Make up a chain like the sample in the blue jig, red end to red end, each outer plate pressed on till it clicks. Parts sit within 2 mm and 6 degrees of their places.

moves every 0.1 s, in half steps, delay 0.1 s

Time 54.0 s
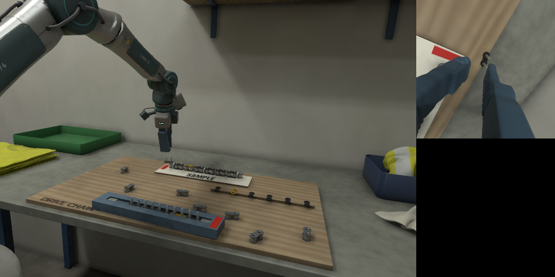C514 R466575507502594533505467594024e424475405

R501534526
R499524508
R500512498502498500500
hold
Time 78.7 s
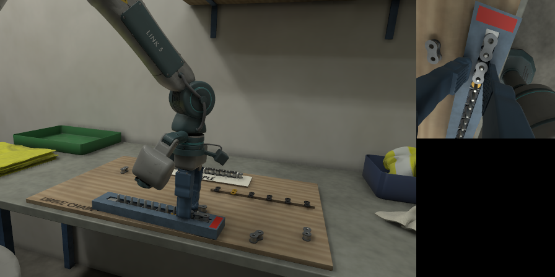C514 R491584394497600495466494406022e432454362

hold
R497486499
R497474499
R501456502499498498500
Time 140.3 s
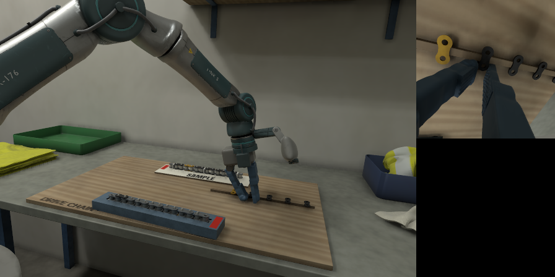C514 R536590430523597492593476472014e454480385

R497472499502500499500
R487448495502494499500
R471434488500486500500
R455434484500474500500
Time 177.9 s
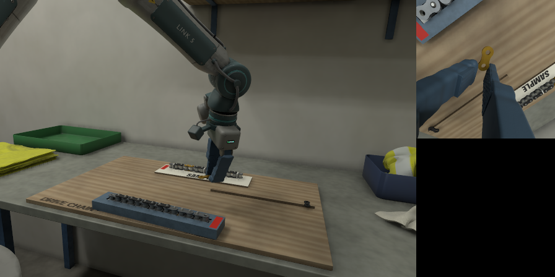C514 R506570418492597524469475592014e439459364

R474498456498540500500
R473500457498540500500
R474502457500540500500
R473506457500540500500
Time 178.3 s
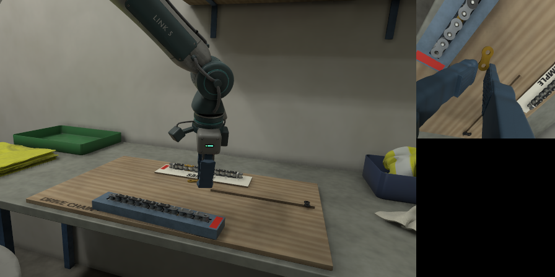C514 R501571409499597525497475597014e432454359

R474510456500540500500
R475514458500538500500
R476522461500536500500
R478532465498532501500
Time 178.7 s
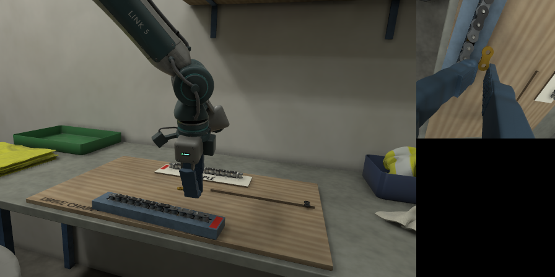C514 R496573401506597525523474594014e425450354

R485532478497520499500
R493526490
R496512497500500500500
hold
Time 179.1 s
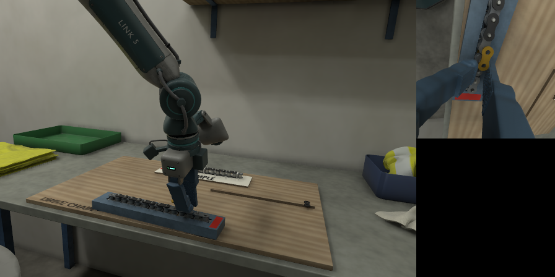C514 R494580397509597523534475591014e425450354

hold
R498502501504500498500
R500508500508500498500
R499510498
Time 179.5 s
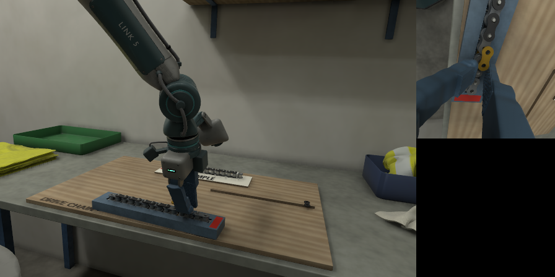C514 R494580398509597524534474590014e426450354

R499508498
R497506499
R497504499500500500510
R497500499500500500507
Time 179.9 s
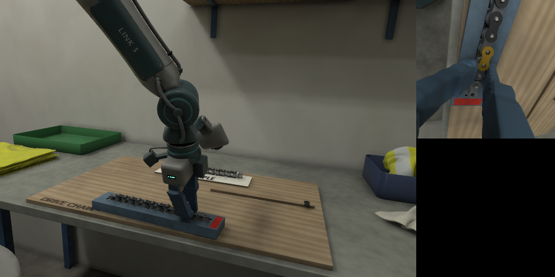C514 R494582397509596526534472590014e427451354

R497500499
hold
hold
R497492499
R497488499
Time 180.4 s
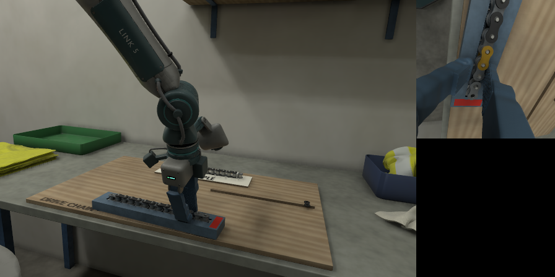C514 R494583398509596526534472590021e428451354

hold
hold
hold
R499490498499500498500
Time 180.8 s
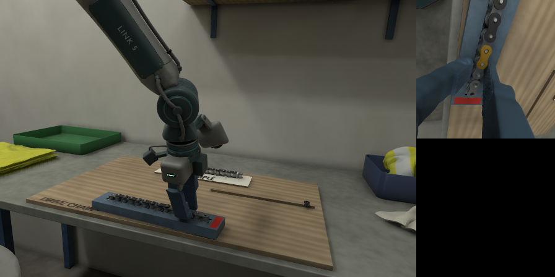C514 R494582398509596526534472590021e427451354

R499480498497502495500
R496474496492504484500
R489476492487506475500
R486484489484508470500
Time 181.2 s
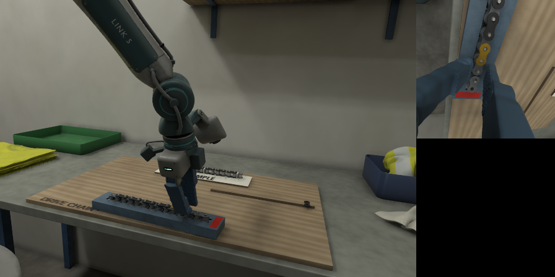C514 R493578397516596522534473590021e423449353

R484494488486508469500
R489504492490506478500
R493510495496504489500
R498510497
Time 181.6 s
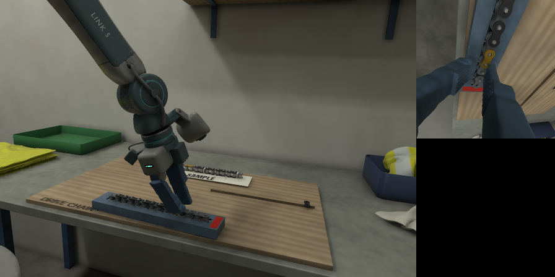C514 R491578396533593513533475591021e415447353

R496510498
R496508498
R496512498
R496514498
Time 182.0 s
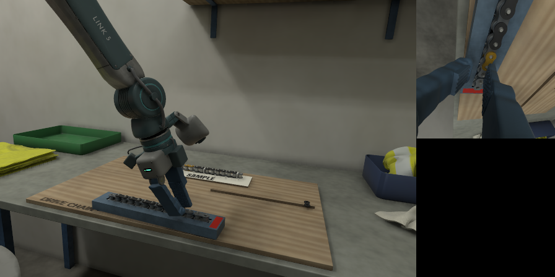C514 R491579396534593513534474591021e416447354

R496516498
hold
hold
R497502499
R500490500
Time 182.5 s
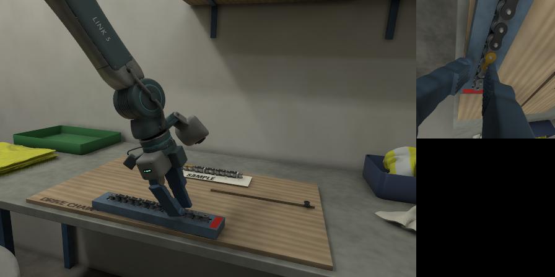C514 R491580396535593514533474591021e416447354

R516470504499508503500
R536452509502520503504
R553454514503530505500
R563466517503534505500
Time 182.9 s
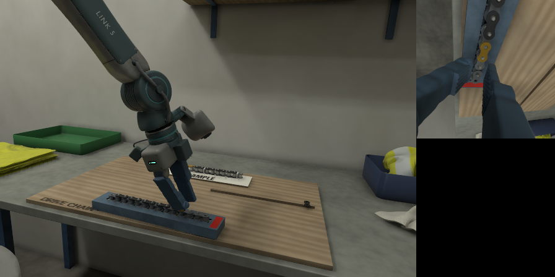C514 R494575397534593512539475588022e415447353

R570478519504536505500
R570480519504538505500
R569484519504538504500
R569488518504538504500
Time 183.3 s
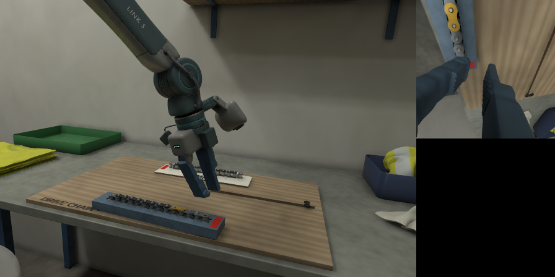C514 R508570401532595506561475575025e423450358

R571492519505538504500
R570494518506538502500
R570494520506536501500
R569496518506536501500
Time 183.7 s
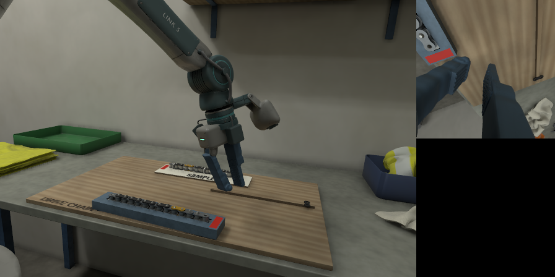C514 R523569405529596500580476555025e434456363

R570498518506536502500
R570500518506538500500
R569502519506538500500
R569504520506538499500
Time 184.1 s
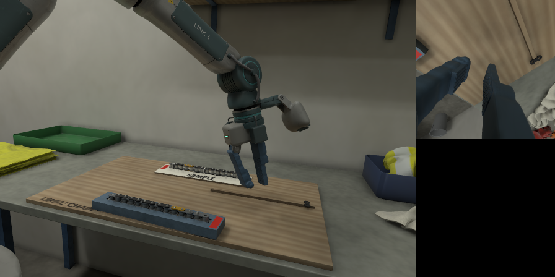C514 R537569409526596497592476531025e445464369

R570506519506536501500
R571508519508536499500
R570512518508536498500
R569518518508538498500
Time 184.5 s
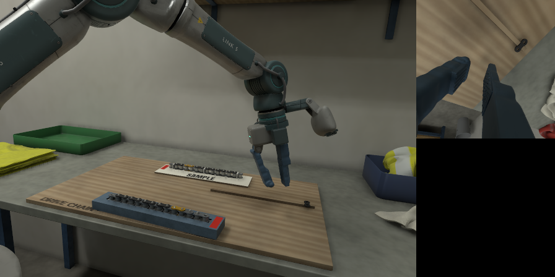C514 R552571413524597494597476505025e456476374

R569526520506536499500
R567532518506534497500
R551538514505528497500
R535540510505520496500
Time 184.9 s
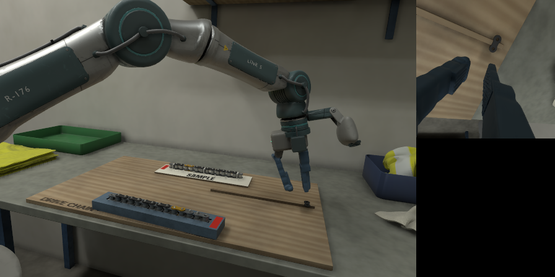C514 R566576417522597493595476479025e468493379

R517532504
R505524502
R497510499500500500500
R497502499
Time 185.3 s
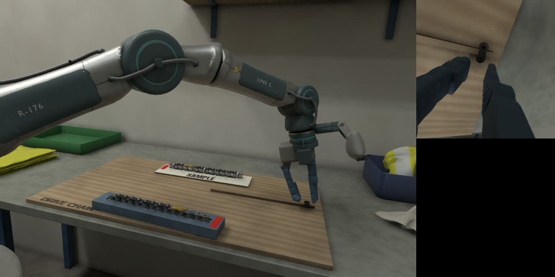C514 R571584418523597492592476470025e472501381

hold
hold
hold
R501504497499500498494
R503512497499498498500
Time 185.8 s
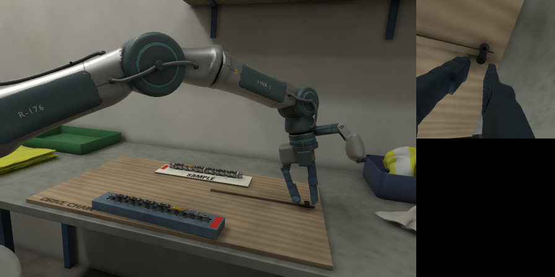C514 R571584418522597492592476470025e473502381

R501518497
R499518498
R497516499
R497512499
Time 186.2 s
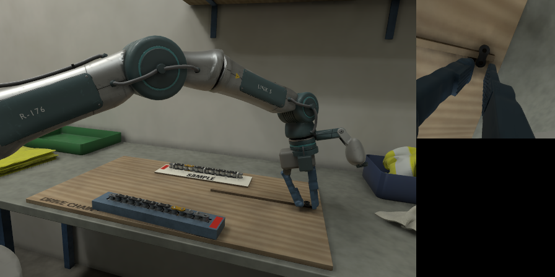C514 R572588418523597492593476471019e473504381

R497506499
R499506498
R499506498500500500493
hold
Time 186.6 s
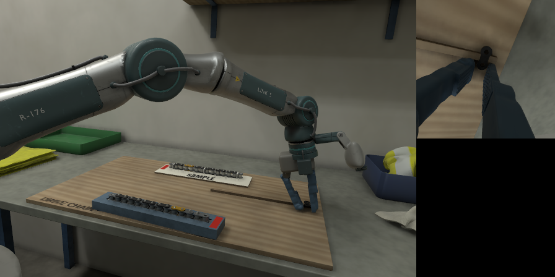C514 R572590418523597492593476471018e474505381

hold
hold
hold
R498498501500500500496
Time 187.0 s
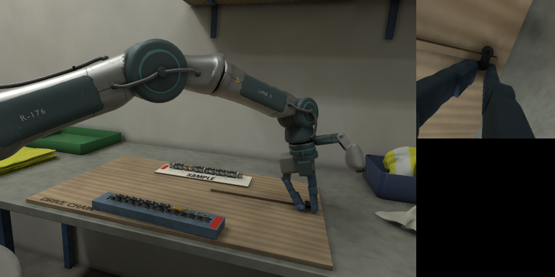C514 R572590418523597492593476471014e474505381

hold
hold
R497486499
R496470500
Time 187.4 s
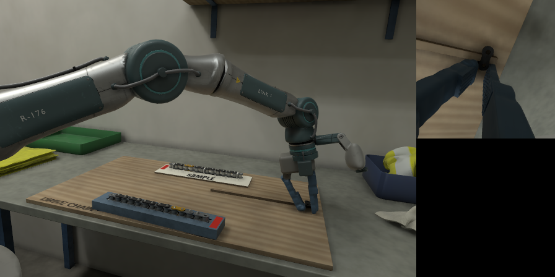C514 R572590418523597492593476472013e474505381

R485448495502494499500
R471434488502484499500
R454434482500474500500
R441444479500466500500
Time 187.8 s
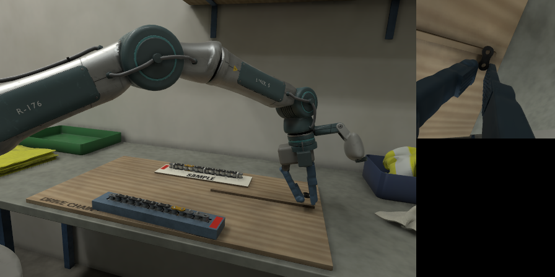C514 R570583418524597494594475476013e471497379

R437460478500462500500
R436468474500462502500
R437476474500462502500
R437480476500462502500
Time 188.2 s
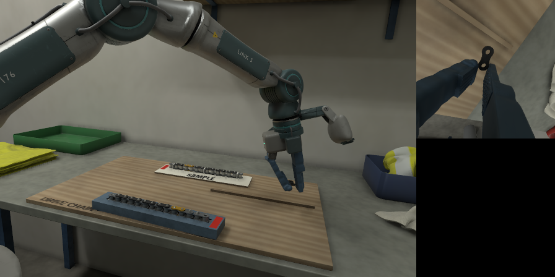C514 R558574414525597500597475500013e460479373

R435482476500462500500
R435484477500462500500
R436488477500462502500
R437490477500460502500
